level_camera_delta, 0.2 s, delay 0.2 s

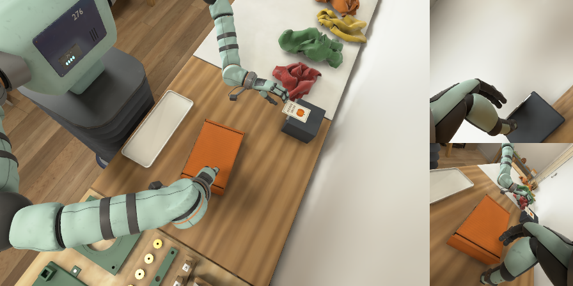R 1 628 134, -5 100 -8, 57 9 81, 61, tips 13 2 105, 18 76 106, 4 76 105. L 275 696 458, 75 53 -41, -46 85 25, 33, tips 13 -16 105, 18 -61 106, 3 -62 105. Base. Camera 780, 5 92 38, 100 -6 0

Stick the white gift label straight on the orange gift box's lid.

R500500500500500500501t500500500i500500500m500499500 L527502484500500500484t500492500i500509500m500508500 B500500500
